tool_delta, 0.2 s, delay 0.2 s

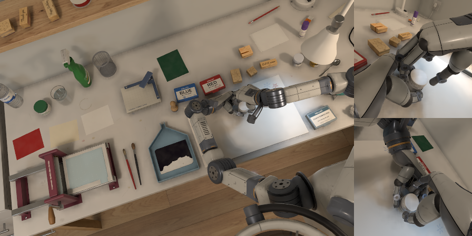R 110 1113 486, -1 100 1, -73 -1 68, 47, tips 15 16 124, 24 78 126, 7 77 125, -10 40 66, -21 39 59. L 111 1146 490, 77 55 -31, -37 -1 -93, 35, tips 16 -21 124, 24 -70 125, 7 -72 126, -10 -43 56, -22 -42 50. Camera 1171, -13 92 37, 99 14 0

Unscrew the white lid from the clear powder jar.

R497500504501500501488t500506500i500492500m499495500r500500500l500500500 L499500501501499500485t499485497i499507499m499508498r500500500l500500500
